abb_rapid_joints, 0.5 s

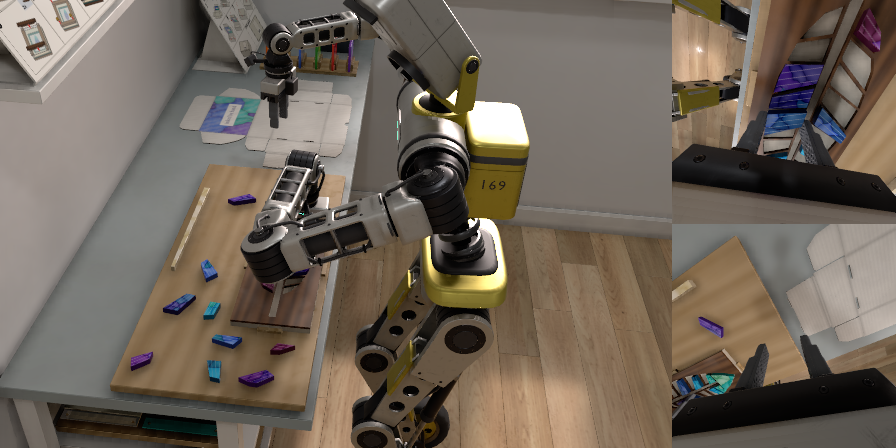R joints 102 80 -105 106 92 -87 -137, 389 -402 169, 0 0 -100, -29 -96 0, 45. L joints 68 9 -93 108 -113 91 10, 296 -35 58, 0 1 -100, 100 1 0, 47. Torso joints 429. Base. Camera 180 1257 1097, 3 -80 -60, -100 -6 3
T_ROB_R: MoveAbsJ [102.2,79.5,-104.6,106.0,91.5,-86.9,-137.1], vmax, fine, tool0;
T_ROB_R: g_MoveTo 45.2;
T_ROB_L: MoveAbsJ [67.9,9.4,-92.7,108.4,-112.6,91.3,10.2], vmax, fine, tool0;
T_ROB_L: g_MoveTo 46.6;
Set_torso [429.0];
Set_base [0.0,0.0,0.0];

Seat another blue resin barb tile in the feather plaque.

T_ROB_L: MoveAbsJ [67.2,9.3,-93.6,107.8,-113.6,90.4,9.9], vmax, fine, tool0;
T_ROB_L: g_MoveTo 61.7;
Set_base [-0.1,0.0,0.0];
